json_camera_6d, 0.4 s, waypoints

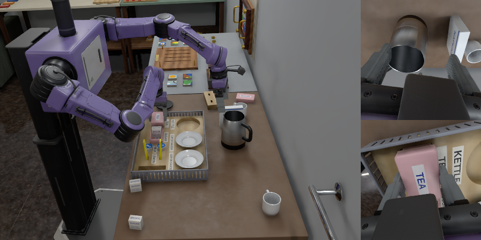R -102 -11 1594, 5 83 55, 100 -4 -4, 57. L 176 -70 1448, 19 83 52, 22 -55 80, 94. Base. Camera 937, -5 -83 -56
{"right": {"position": [-0.102, -0.011, 1.594], "rotation": [0.010, -0.556, 0.831, 0.999, -0.037, -0.037], "gripper": 0.057}, "left": {"position": [0.176, -0.070, 1.448], "rotation": [-0.957, 0.034, 0.288, 0.222, -0.554, 0.803], "gripper": 0.094}, "base": [0.000, 0.000, 0.000]}

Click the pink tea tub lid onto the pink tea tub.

{"right": {"position": [-0.102, -0.010, 1.595], "rotation": [0.011, -0.549, 0.835, 0.999, -0.037, -0.038], "gripper": 0.048}, "left": {"position": [0.177, -0.070, 1.449], "rotation": [-0.957, 0.033, 0.287, 0.222, -0.553, 0.803], "gripper": 0.094}, "base": [0.000, 0.000, 0.000]}
